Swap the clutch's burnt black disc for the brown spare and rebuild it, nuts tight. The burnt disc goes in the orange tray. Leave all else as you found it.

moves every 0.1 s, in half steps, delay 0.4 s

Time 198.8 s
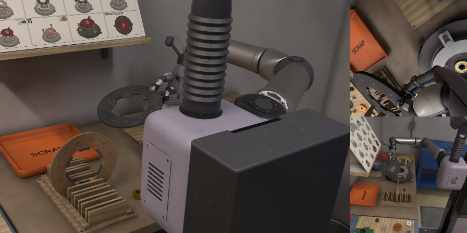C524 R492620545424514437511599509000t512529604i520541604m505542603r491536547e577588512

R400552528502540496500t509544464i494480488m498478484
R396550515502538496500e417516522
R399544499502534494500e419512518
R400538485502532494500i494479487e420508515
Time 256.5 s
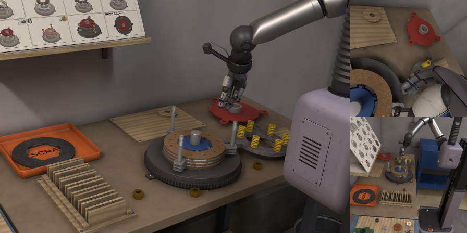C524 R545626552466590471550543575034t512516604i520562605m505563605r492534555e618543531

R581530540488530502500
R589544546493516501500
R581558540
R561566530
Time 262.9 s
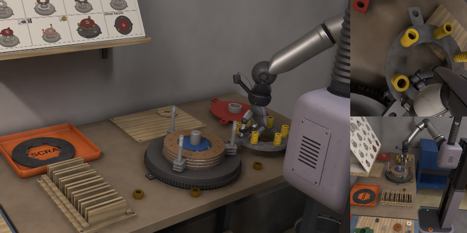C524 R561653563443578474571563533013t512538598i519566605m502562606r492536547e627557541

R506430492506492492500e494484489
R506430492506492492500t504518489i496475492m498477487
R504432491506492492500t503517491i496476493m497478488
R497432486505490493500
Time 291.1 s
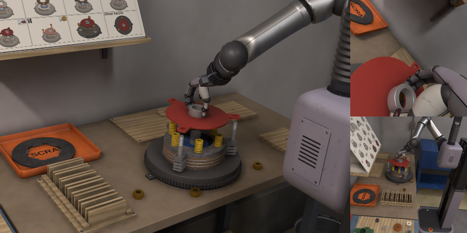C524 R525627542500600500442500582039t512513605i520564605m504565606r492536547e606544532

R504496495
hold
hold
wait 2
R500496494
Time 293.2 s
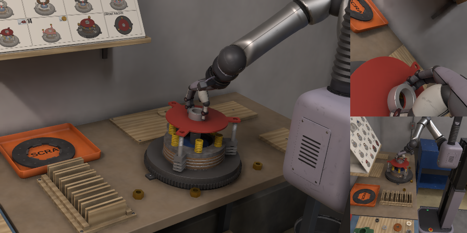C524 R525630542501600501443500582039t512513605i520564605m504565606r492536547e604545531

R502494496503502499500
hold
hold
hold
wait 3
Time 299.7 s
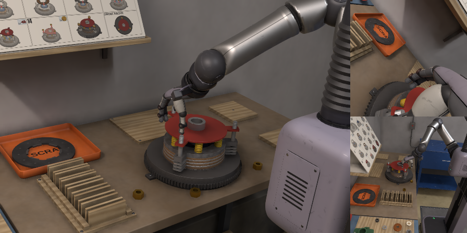C524 R508624511500600501441499581061t513503604i520576606m506576605r492533555e587545501

Rt500492500i496509500m499471484
Rt500489499i494511498m499467469
Rt500490499i494508498m500475466
Ri498503499m500491477
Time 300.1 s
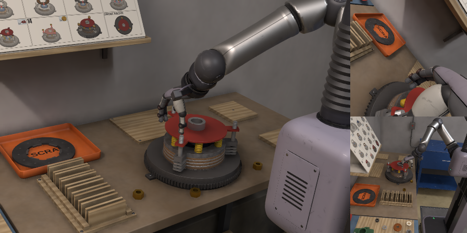C524 R508624511500600501441499581060t513503604i520576606m505575605r492533555e587545501

Ri499503499m500497490
Rm501499494
hold
R503504499501492498500t500508501i499492501
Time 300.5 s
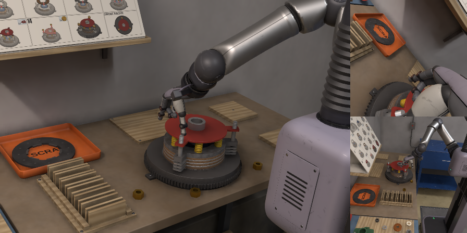C524 R508624511500600501441499581059t512491604i513587605m504538571r492533555e587545501

R511504494503476499500t500511501i499488501
R525504487505454498500t500515501i500488501
R536506481508432497500t500512500i500487500
R548506474510416496500t500512500i500487500
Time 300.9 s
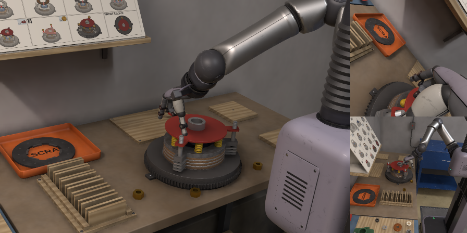C524 R508624511500600501441499581060t513490603i513589604m505537563r492533555e588545501

R552508470511406494500t500505500i500495500e606524516
R554512470511404494500t501518498i502484498m500500498r500501499
R550518473510408496500t500503500i500498500m499500500r500501500
R542530478510418498500t500501500i500496500
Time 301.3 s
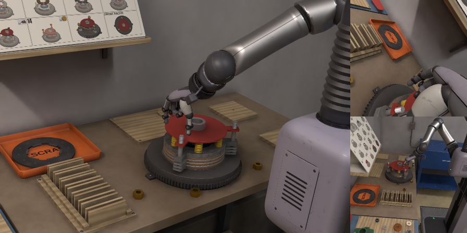C524 R513624508501600504420498560035t513506605i513571605m505537563r492533555e598546503

R533542483508432497500i499505501m500500501r500500501
R523566492506450496500t500498500
R513590501505468498500e495540526
R503612508503482499500e474540530
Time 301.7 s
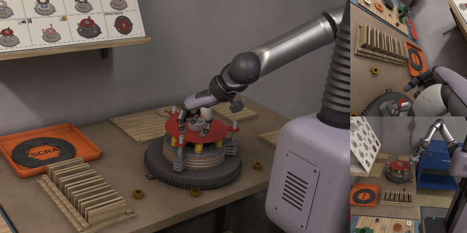C524 R523626503499599510400498508019t513517604i513561605m505537562r492534555e613553506

R497622512e467554536
R495616513
R495598511
R496568509
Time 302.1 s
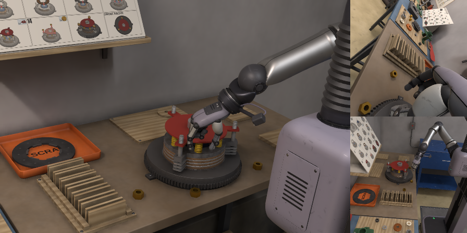C524 R527638502497599513402500480024t513514604i513564606m505537563r492534555e613560512

R496536505
hold
R497506501
hold
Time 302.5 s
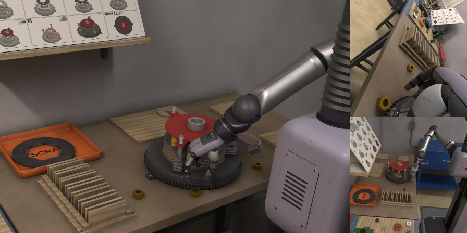C524 R527657503497599513403500477024t513514604i513564606m505537563r492534556e608571517

hold
R497518503
R496534505
R497542507
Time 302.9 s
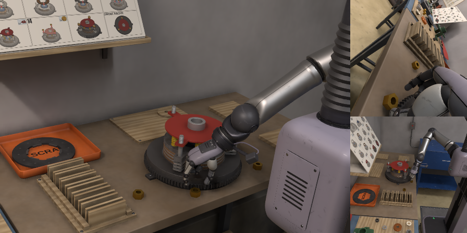C524 R527659504497599513403500478024t513514604i513564606m505537563r492534556e608573518

R497540507501500498500
R498528506
R497516503
hold
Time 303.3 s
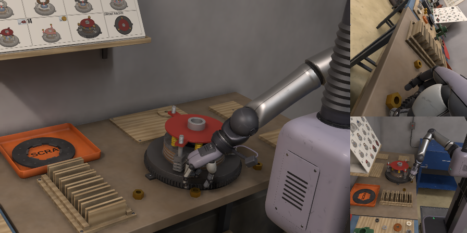C524 R526663504497599513403500478024t513514604i513564606m505537563r492534556e607577519

Rt500505500i500495500
Ri500494500
Rt500505500i500494500
Rt500504500i500493500
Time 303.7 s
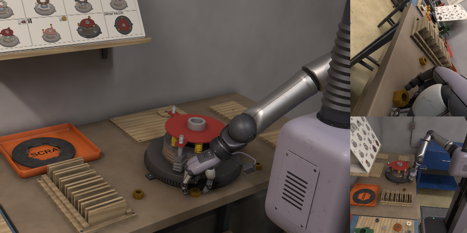C524 R526667505497599514403500477024t513514604i513564606m505537563r492534556e607579520

Rt500504500i500493500
Rt500504500i501493500
Rt499500500i500497499
Rt500507498i501491497m500500499r500500499
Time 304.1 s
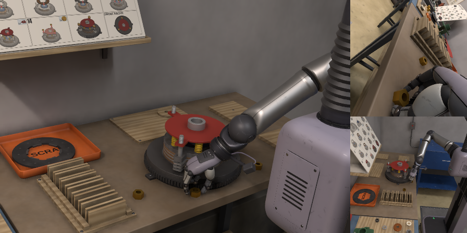C524 R526667505497599514403500477015t513520604i513557606m505537563r492534556e607579520

Rt501514496i502486495m500500497r500500497
Rt502519495i503483494
Rt502518495m500500497r500500498
Rm500500497r500500498
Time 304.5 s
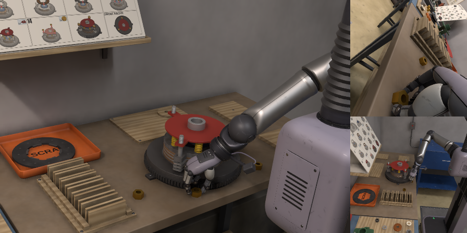C524 R526667505497599514403500477012t512520605i513553605m505537562r492534555e607579520

Ri502483494r500500498
Rm500500497r500500498
hold
Rm500500498r500500498
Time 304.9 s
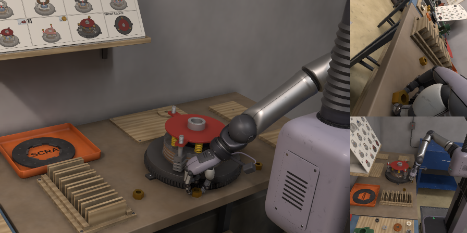C524 R526667505497599514403500478011t513522604i514553605m505537558r492534552e607579520

Rm500500498
hold
R497504503m500500498r500501498
R496504505
R495504507
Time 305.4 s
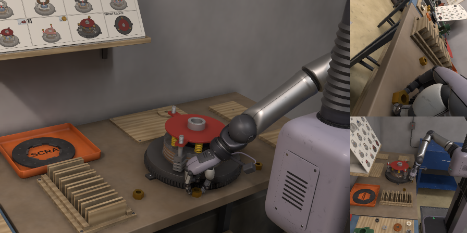C524 R526667505497599514403500477011t513522604i513553605m505537554r492534549e607579520

hold
hold
hold
R497486501
R497466501
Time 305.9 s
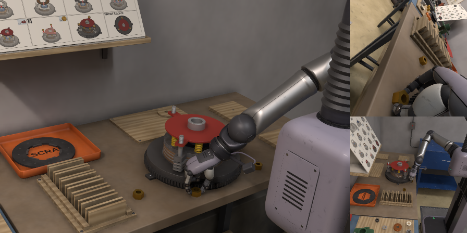C524 R526667505497599514403500478011t513522604i513553605m506537553r492535547e606579520

R496442498
R498426495
R499406493
R499390491
R499380491
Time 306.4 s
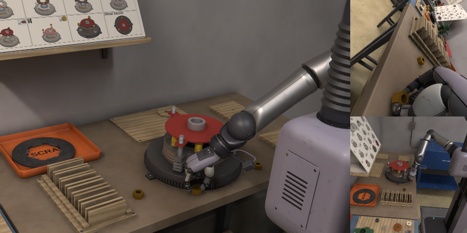C524 R526663505497599514403500477011t513522604i513553605m506537553r492535547e607574518

R499380493500502500500
R496396500498512499500
R490416509498526499500e529460462
R478444521498544499500
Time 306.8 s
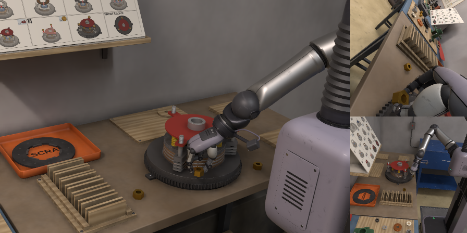C524 R526646504497599514403500478011t513522604i513553605m506537553r492535547e609558511

R470468531500560500500
R465486537500570500500e428416433
R463496541500574500500
R463500543499574502500
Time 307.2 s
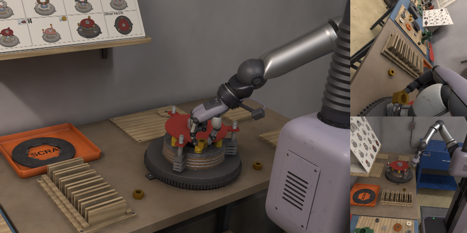C524 R526628505498599514401500487011t513522604i513553605m506537553r492535547e613550505

R464502545499574502500
R465506542499570502500
R469512537500564500500
R477524525500544500500
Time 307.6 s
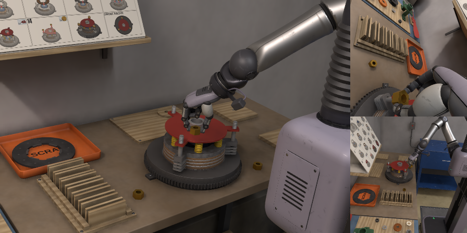C524 R521625511505599513404501528011t513522604i513553605m506537553r492535547e599538495

R486536514500524500500
R493530506502510501500
R498518504
hold
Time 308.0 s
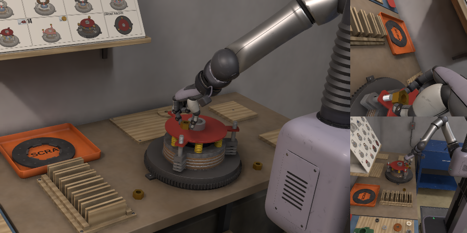C524 R516626518510599510423501564011t513522604i513553605m506537553r492535547e586537492

hold
R497504501
hold
hold
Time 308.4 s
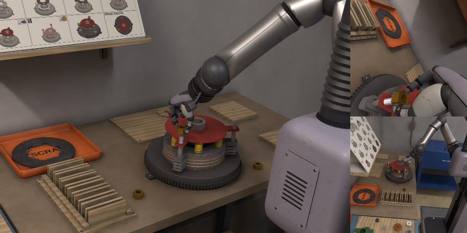C524 R515630519510599510428500569011t513522604i513553605m506537553r492535547e583538492

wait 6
R499512502
R499522502
R500530500
R497528501
R497520501
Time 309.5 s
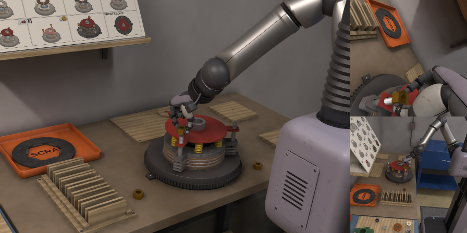C524 R515630519510599511428500569011t513522604i513553605m506537553r492535547e583538492

Rt501514496i502487496m500501500r500501500
Rt501505499i501496499m500501500
Rt500499500i500501500m500499500r500499500
Rt500498500i500502500m500499500r500499500
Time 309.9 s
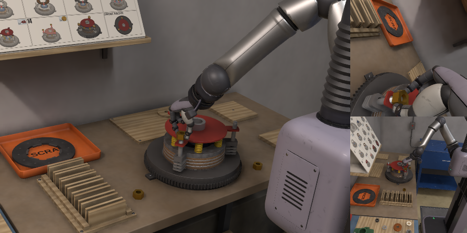C524 R515634519510599510428500569011t513522604i513553605m506537553r492535547e580540493

Rt500497500i500502500
Rt500496500i500503500
Rt500489500i500513500m500500504r500499504
Rt500492500m500500505
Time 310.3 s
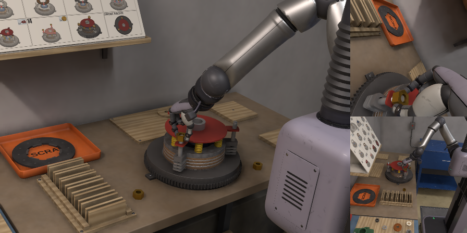C524 R515635519510599511428500569014t513520604i513555606m506537553r492535547e580540493

Rm500501506r500500506
Rm500500505r500500505
Rm500500504
hold
hold
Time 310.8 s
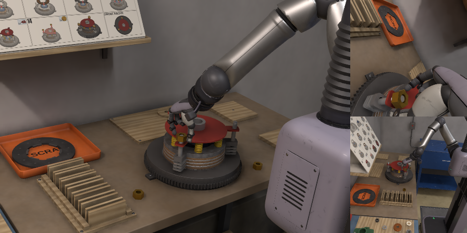C524 R515635519510599511428500569029t513511604i513568606m506537558r492534552e580540493

hold
R476504505487500510500
R455504509476500520500
R447504519479500519500
R455504529
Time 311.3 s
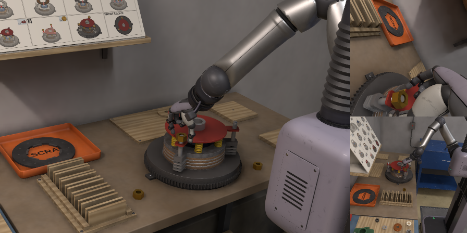C524 R515635519510599510428500569030t513510604i513569606m506537562r492534555e580540493

R473502539t499502500
R494502545
R518504540t496504500e531502513
R537504531500500500500t494503500
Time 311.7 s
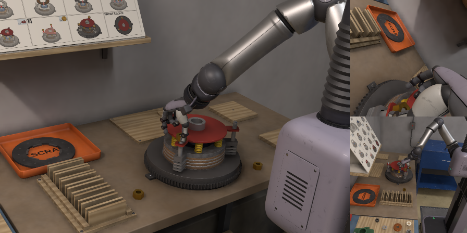C524 R508635520501600500428501569032t514508604i513569606m506537562r492534555e580544498

R545506506t492500500
R541506485t492495500
R524506464t495492500
R501504457t499491500
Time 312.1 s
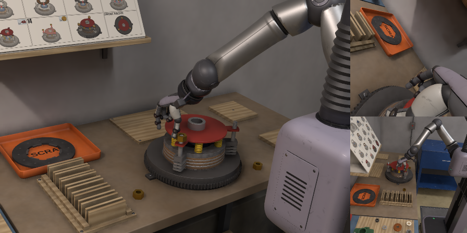C524 R507635526500600499428500569026t518514604i513569606m506537562r492534555e582545500

R477504462t502494500
R462504477t503496500
R455504499t505499501
R458504517t506502501
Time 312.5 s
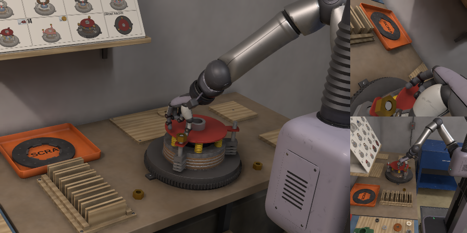C524 R514635524500600499428500569028t508512604i513569606m506537562r492534555e586544499

R474502537t506506501
R493504547t504509500
R517504542t500511500
R535504530t495509500
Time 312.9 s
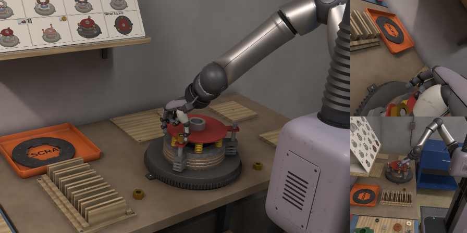C524 R508635520500600499428501569038t509502604i513569606m506537562r492534555e581544499

R544504510t491505500
R542506487t490498500
R527506468t492492500
R503506456t496488501
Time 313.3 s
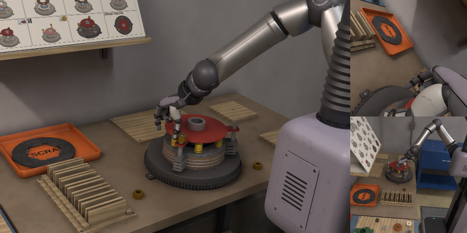C524 R507635526500600499428500569027t521513604i513569606m506537562r492534555e582545500

R478504460t500488501
R461504473t504490501
R453504498t507495501
R457504519t507500501
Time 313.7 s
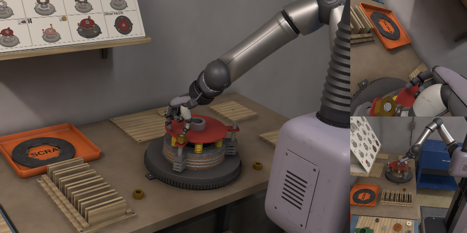C524 R514635524500600499428500569022t508519603i513569606m506537562r492534555e586544499

R474504537t506505500
R494504545t503508500
R517504542t500510500
R534504532t495509500e543494507
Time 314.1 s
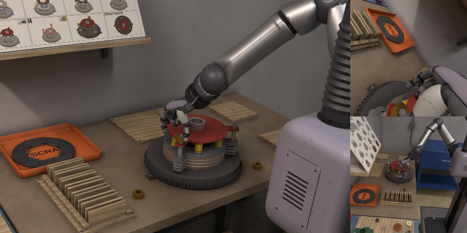C524 R508635520500600499428501569038t510502604i513569606m506537562r492534555e580544498

R544504510t492506500
R544506488t489499500
R527506466t490493501
R506506455t494488501
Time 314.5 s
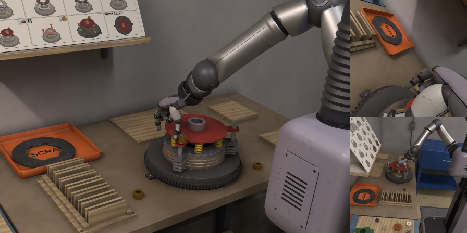C524 R507635526500600499428500569029t522512604i513569606m506537562r492534555e582546500

R478506458t499487501
R461506473t503489501
R454504496t506495501
R457504519t508500501
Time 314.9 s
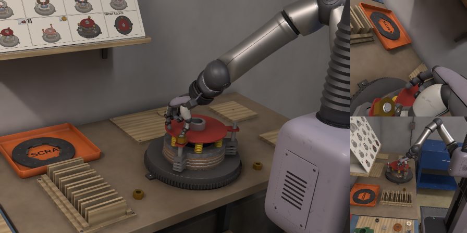C524 R514635524500600499428500569021t508519604i513569606m506537562r492534555e586544500

R474504537t507505500
R494504545t505508500
R517504542t500510500
R535504530t496510500
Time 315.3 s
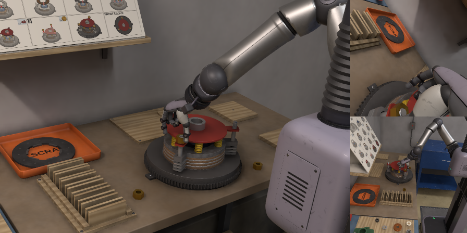C524 R508636520500600499428501569039t508501604i513569606m506537562r492534555e581545499

R544504510
R544504488t490499500
R528506469t489493501
R508506456t492487501
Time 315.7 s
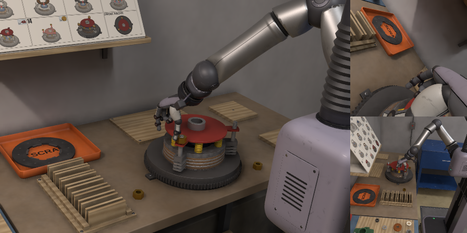C524 R507636526500600499428500569030t523510604i513569606m506537562r492534555e582546500

R481506457t497484501
R460506470t502486501
R452506495t506492501
R458504517t508498501
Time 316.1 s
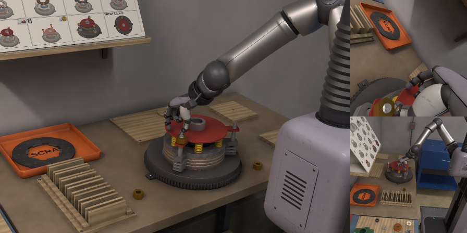C524 R514636523500600500428500569021t506519603i513569606m506537562r492534555e586544499

R476504538t508504501
R494504545t505508501e512508512
R515504541t501510500
R534504532t496511500
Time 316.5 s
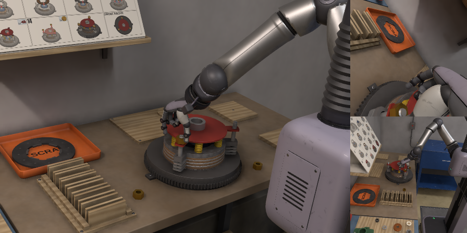C524 R508636520500600499428501569039t508501604i513569606m506537562r492534555e580545499

R545504512t492510500
R544504494t484509500
R530506480t479505501
R516506472t476499501
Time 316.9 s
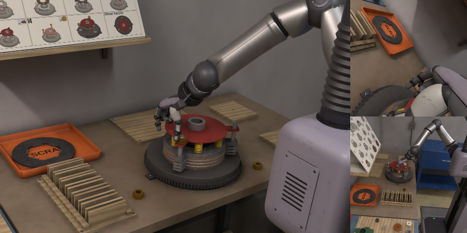C524 R508636525500600499428501569034t527506604i513569606m506537562r492534555e582546501

R496506474t474493501
R479508483t475487500
R470508505t477485499
R468508524t482488498
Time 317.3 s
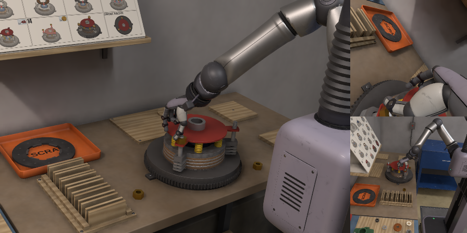C524 R511636522499600499428500570018t528523603i513569606m506537562r492534555e585544500

R482506542t486491498
R501506550
R523506549t489503499
R540506539t486507498
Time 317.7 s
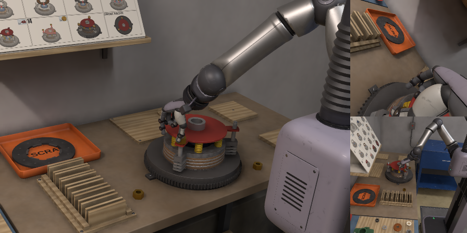C524 R507636520500600499428500570029t510511604i513569606m506537562r492534555e580545499

R550506521t481511498
R549508503t476511498
R538508488t474509498
R526508480t472505498
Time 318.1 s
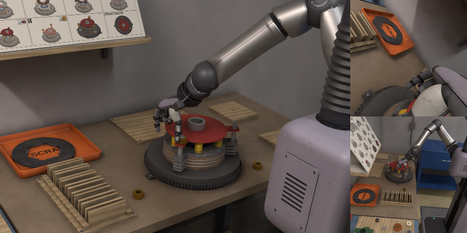C524 R506636524499600499428501570041t520500604i513569606m506537562r492534555e581546500

R522506479t471506497
R514504478t483509496
R508504480t506500501
Rt515497503
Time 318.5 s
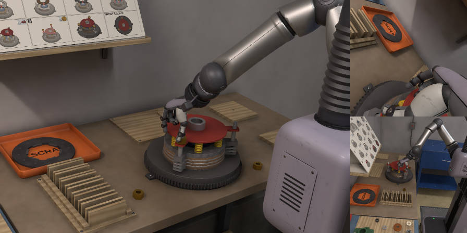C524 R512636521500600499429501570034t517506604i513569606m506537562r492534555e585544500

Rt516496503
hold
hold
Rt502500500
